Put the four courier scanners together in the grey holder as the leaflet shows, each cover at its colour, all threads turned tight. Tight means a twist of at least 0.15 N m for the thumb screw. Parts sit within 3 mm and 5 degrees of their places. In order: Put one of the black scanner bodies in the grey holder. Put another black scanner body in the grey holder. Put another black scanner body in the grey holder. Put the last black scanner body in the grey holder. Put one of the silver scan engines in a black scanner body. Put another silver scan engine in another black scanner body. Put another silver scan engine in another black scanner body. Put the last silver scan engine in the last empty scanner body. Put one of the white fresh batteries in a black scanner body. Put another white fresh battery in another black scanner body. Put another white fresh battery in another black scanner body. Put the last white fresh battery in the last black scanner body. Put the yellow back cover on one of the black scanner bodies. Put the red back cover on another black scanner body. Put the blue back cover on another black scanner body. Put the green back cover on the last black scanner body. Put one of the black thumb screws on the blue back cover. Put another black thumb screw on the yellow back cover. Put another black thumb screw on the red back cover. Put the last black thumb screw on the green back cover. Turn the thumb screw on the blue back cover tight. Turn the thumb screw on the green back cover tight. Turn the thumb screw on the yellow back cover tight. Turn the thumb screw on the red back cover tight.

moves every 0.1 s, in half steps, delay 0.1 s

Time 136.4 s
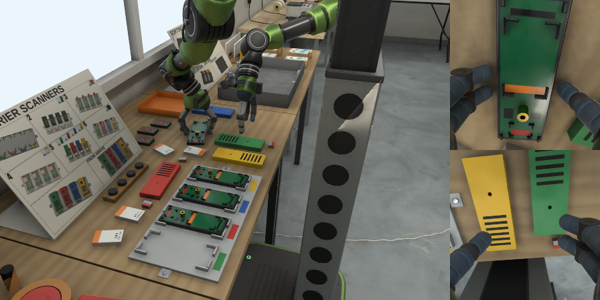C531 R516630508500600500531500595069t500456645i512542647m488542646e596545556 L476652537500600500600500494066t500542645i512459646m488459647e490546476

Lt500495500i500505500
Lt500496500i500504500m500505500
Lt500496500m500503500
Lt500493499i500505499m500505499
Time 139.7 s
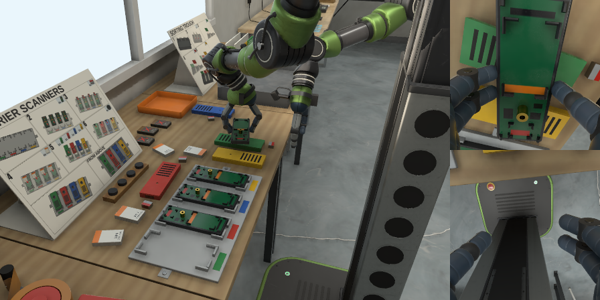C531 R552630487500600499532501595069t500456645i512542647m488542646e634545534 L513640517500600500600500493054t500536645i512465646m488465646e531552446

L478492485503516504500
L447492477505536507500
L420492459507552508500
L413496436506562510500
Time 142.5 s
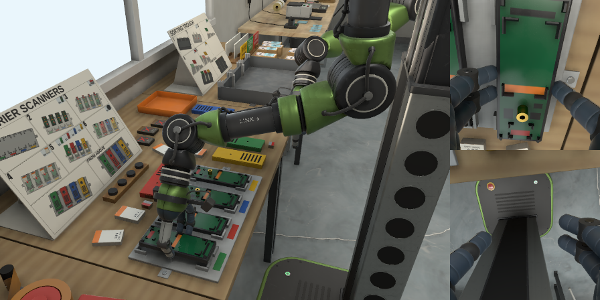C531 R553630486500600500532500595069t500456645i512542647m488542646e634545533 L474646397500600500468500405054t500536645i512465646m488465646e560560408

hold
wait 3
L499498502
hold
hold
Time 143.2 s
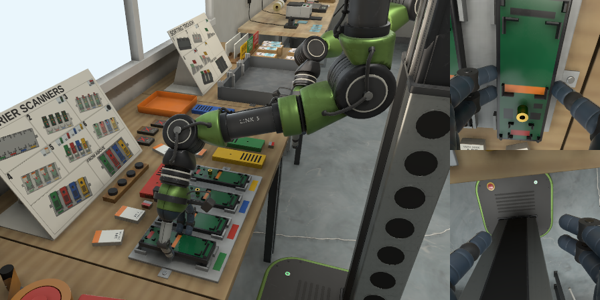C531 R553630486500600500532500595069t500456645i512542647m488542646e634545533 L474646398499600500468500405054t500536645i512465646m488465646e560560408

L500500500
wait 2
L499500502
L498500504501500498500
L497504505
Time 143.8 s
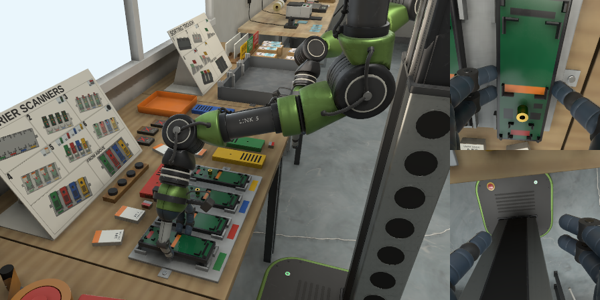C531 R553630486500600500532500595069t500456645i512542647m488542646e634545533 L473646398499600500468500405054t500536645i512465646m488465646e560560408

L498508504499500497500
L500514504
L499516502
L500516500
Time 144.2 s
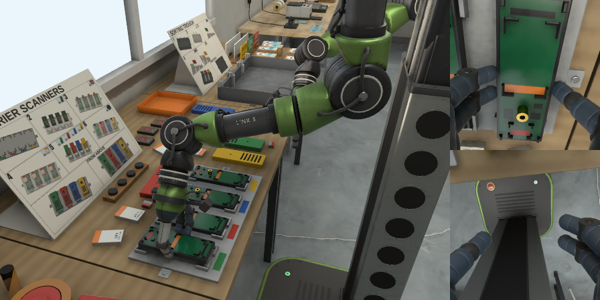C531 R553630486500600500532500595069t500456645i512542647m488542646e634545533 L473647399501600500468500405054t500536645i512465646m488465646e558561408

L501514498
L503510499
hold
hold
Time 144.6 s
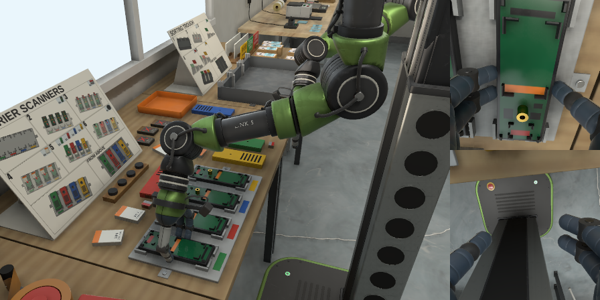C531 R553630486500600500532500595069t500456645i512542647m488542646e634545533 L473650399501600500468500405054t500536645i512465646m488465646e557561409

hold
R499500506501480503500t500509500i500492500m500492500 L500502500t500496500i500504500m500503500
R496502513501458503500t500512500i500488500m500488500 L500502500500502500500t500499500i500500501m500500501
R493504519503432504500t500512500i500488500m500488500 Lt500501500i500498500m500498500
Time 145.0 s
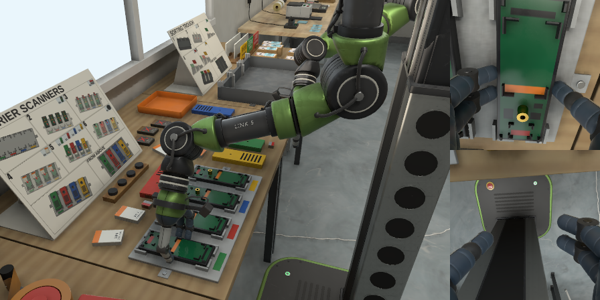C531 R552630487499600500522500598056t500463645i512536647m488536647e634545530 L473650399501600500468500405055t500537645i512465647m488465646e557561409

R490506522505416504500t500511500i500488500m500488500 L503502499500500500500t500503500i500497500m500497500
R489508523504406506500t500503500i500497500m500498500 Lt500504500i500496500m500496500
R490510526504404506500t500502500i500497500m500498500 Lt500506500i500494500m500494500
R491512529506402505500t500501500i500498500m500499500 L500500500t500506500i500494500m500493500
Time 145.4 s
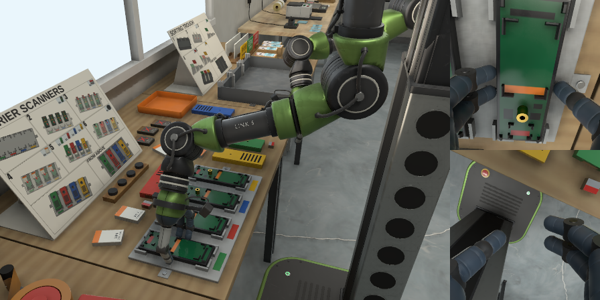C531 R551631491495600501474498597040t500471645i512528647m488528647e631549522 L473650399501600500468500405060t500540645i512463646m488462646e557561409

R492514531506402505500t500505499i500495499m500495499 L502496501i500494500
R492516531508402506500t500501500i500499500m500499500 L502484501t500502500i500495500m500495500
R492516531508404506500t500504499i500497499m500497499 L501468503t500499500i500499500m500499500
R490518531510404507500t500501500i500499500m500499500 L492444516500498500500i500501500m500501500
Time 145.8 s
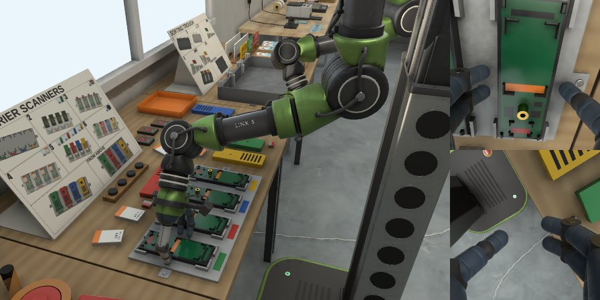C531 R549634497489599500419491557034t500474645i512525646m488525646e623553519 L473648399501600500468500405071t500544645i512456646m488456646e558561408

R490518531510404507500t500502500i500498500m500498500 L482424533500496500500i500502500m500502500
R489518532513402506500t500504499i500496499m500496499 L471418557500494500500
R487518532513402504500t500499501i500501501m500500501 L463426573500494500500
R485518531513402502500 L460446583502492501500
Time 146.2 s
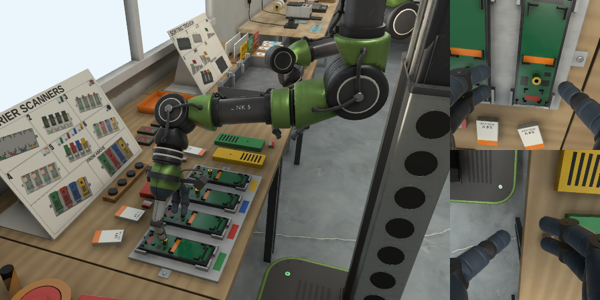C531 R547637502486599498401486507028t500477644i512522646m488522646e619554520 L469636406501600500471500404069t500543645i512458646m488457646e558561408

R484516530513404500500i500502501m500502501 L460464583502492501500
R484516530514404498500i500501500 L466480572500492500500
R484514528515402496500 L470490559500494500500
R484514528514402493500 L481496540
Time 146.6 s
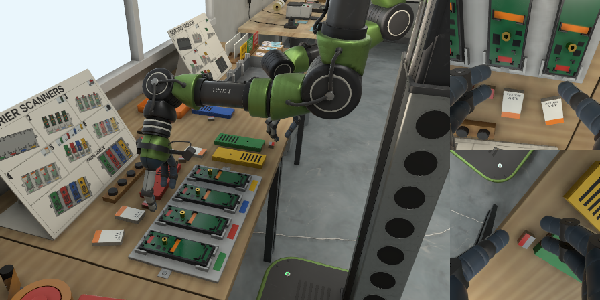C531 R543641509488599498420489441033t500475646i512524647m488524647e615556522 L462630421500600499476499403068t500543645i512458646m488457646e546561410

R483510527513404491500 L490498522
R484508524511416490500 L498500508
R486506520509430491500
R489504515504450491500
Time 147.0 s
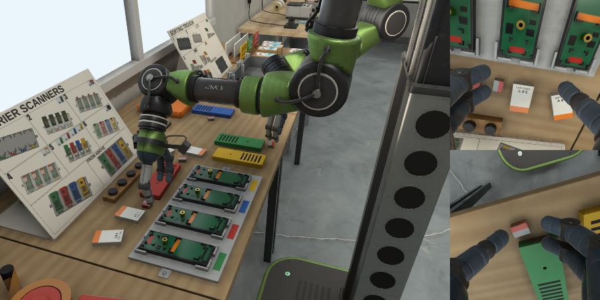C531 R541642513494600500457497410033t500475646i512524647m488524647e613556523 L460630424500600500476500403068t500543645i512458646m488457646e544561411

R490502511503468490500
R493500505501484494500
hold
hold
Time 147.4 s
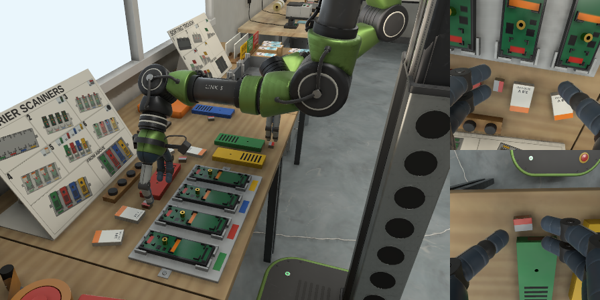C531 R539643515500600500476500403033t500475646i512524647m488524647e612557522 L460630424500600500476500403068t500543645i512458646m488457646e544561411

R503500499
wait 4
L503498499
hold
hold
R500502500500498500500
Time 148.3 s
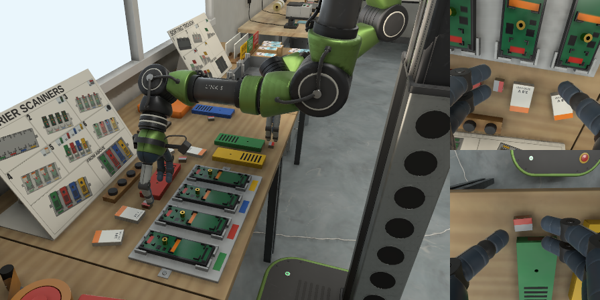C531 R539643515500600500476500403033t500475646i512524647m488524647e612557522 L460630424500600500476500403068t500543645i512458646m488457646e544561411

R498504504
R498510504
R498516504
R499526502
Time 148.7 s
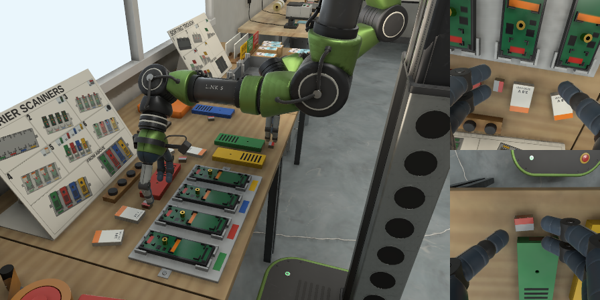C531 R539644516500600500477500403033t500475646i512524647m488524647e612557522 L460630424500600500476500403068t500543645i512458646m488457646e544561411

R499534502
R500534500
R503530499
R503520499
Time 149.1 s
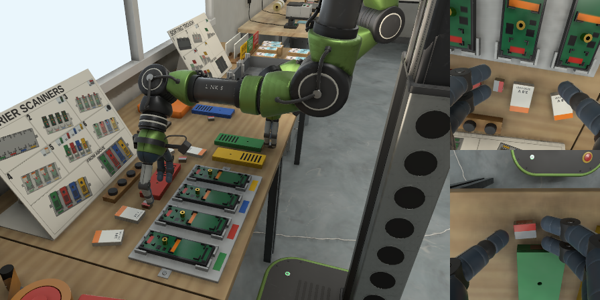C531 R538650516500600500477500403033t500475646i512524647m488524647e609558521 L460630424500600500476500403068t500543645i512458646m488457646e544561411

R503510499500500500500
hold
hold
Rt500505500i500495500m500495500
hold
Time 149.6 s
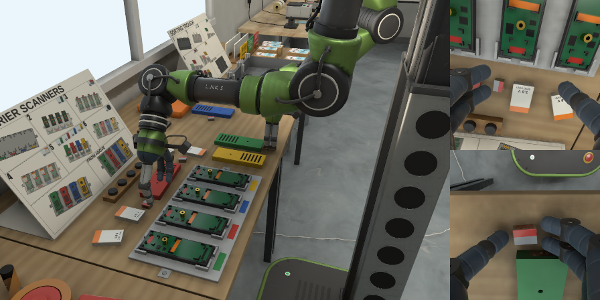C531 R538652516500600500477500403033t500475646i512524647m488524647e608558521 L460630424500600500476500403068t500543645i512458646m488457646e544561411

Rt500506500i500495500m500495500
Rt500504499i500497499m500497499
Rt500506498i500495499m500495499
Rt500506498
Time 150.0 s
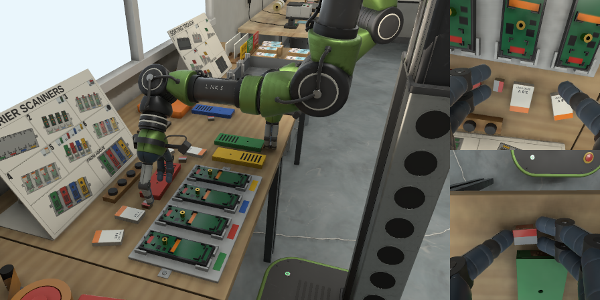C531 R538652516500600500477500403021t500481645i512519646m488519646e608558521 L460630424500600500476500403068t500543645i512458646m488457646e544561411

R500500500i500496499
R500498500m500496499
R500494500
R501482498t500504499
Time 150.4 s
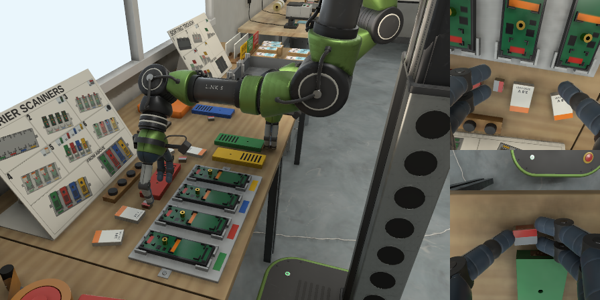C531 R538652516500600500477500403020t500481645i512518646m488518647e608558520 L460630424500600500476500403068t500543645i512458646m488457646e544561411

R502470501500498500500
R501454512500486500500
R500444524500470500500
R499448539500450500500
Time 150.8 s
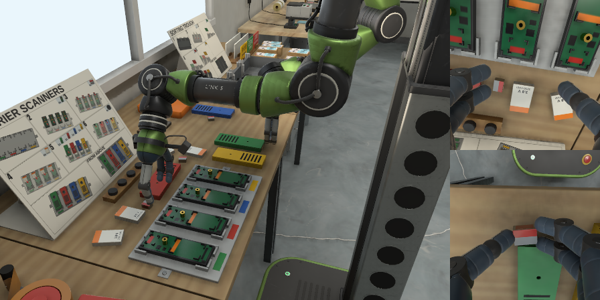C531 R538646517500600500482500402020t500481645i512518646m488518647e610557521 L460630424500600500476500403068t500543645i512458646m488457646e544561411

R496462549502436501500
R496490556502428501500
R495514557502428501500
R496532551502436501500
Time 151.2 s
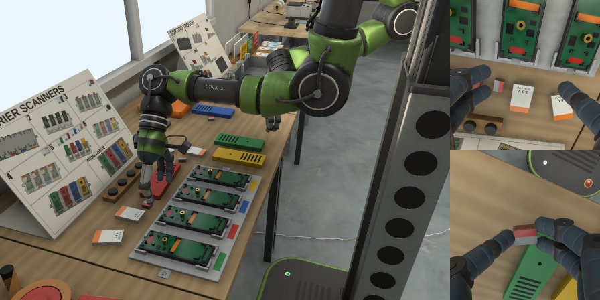C531 R537641527501600500527499404020t500481645i512518646m488518647e621554516 L460630424500600500476500403068t500543645i512458646m488457646e544561411

R496538540501446503500
R499528526501464503500
R501514516501478503500
R501504507
